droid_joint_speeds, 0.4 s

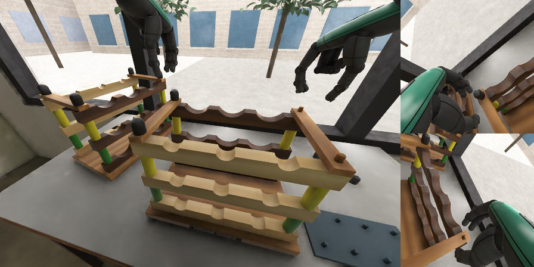R joints 147 69 -95 106 105 -82 16, 497 -249 1112, 1 -1 -100, 90 43 0, 41, tips 14 19 125, 24 75 125, 6 74 125, -10 40 66, -21 39 60. L joints 131 34 -77 85 89 -88 35, 573 78 1141, 0 0 -100, -95 32 0, 40, tips 15 -19 124, 23 -74 125, 6 -74 125, -10 -40 66, -22 -39 59. Torso joints 148. Base. Head -1 20. Camera 207 -2 1203, 83 -2 -56, -2 -100 0

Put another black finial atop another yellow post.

[-0.13, 0.07, -0.03, -0.28, -0.20, 0.01, -0.12, 0.57, 0.000, 0.000, 0.000, 0.000, 0.000, 0.000, 0.000, 0.000, 0.000, 0.000, 0.000, 0.000, 0.000, 0.000, 0.000, 0.00, 0.00, 0.00, 0.00, 0.00, 0.00, 0.00, 0.58, 0.000, 0.000, 0.000, 0.000, 0.000, 0.000, 0.000, 0.000, 0.000, 0.000, 0.000, 0.000, 0.000, 0.000, 0.000, 0.000, 0.000, 0.000, 0.000, 0.00, 0.00]
